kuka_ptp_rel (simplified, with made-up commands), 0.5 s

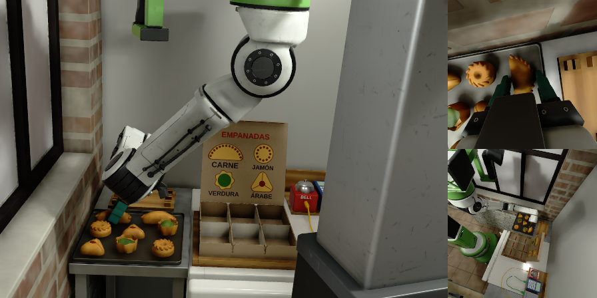R joints -66 43 83 83 -15 -88 -89, 810 205 25, 13 44 -89, 96 -27 1, 55. Torso joints 601. Base. Camera -514 373 696, 89 -32 -33, -32 -95 7

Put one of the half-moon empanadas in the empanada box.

PTP_REL {A1 0.08, A2 0.03, A3 -0.10, A4 -0.08, A5 -0.01, A6 -0.04, A7 0.04}
GRIP(47.0)
